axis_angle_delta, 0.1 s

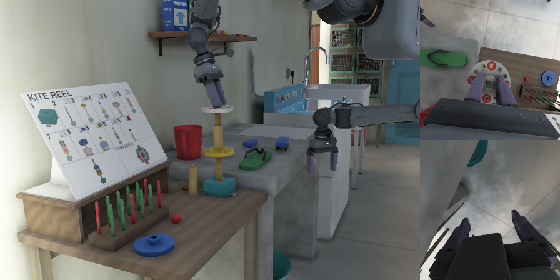R 388 51 704, 0 0 -100, 0 -100 0, 94. L 285 514 1009, -24 -24 -94, -69 72 -1, 30. Base. Camera -897 925 1147, 93 -30 -21, -31 -95 -3

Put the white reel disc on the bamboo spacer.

right position: 0.0 0.0 0.0
left position: 0.0 0.0 -0.3; gripper: 0.0
base: 0.0 0.0 0.0
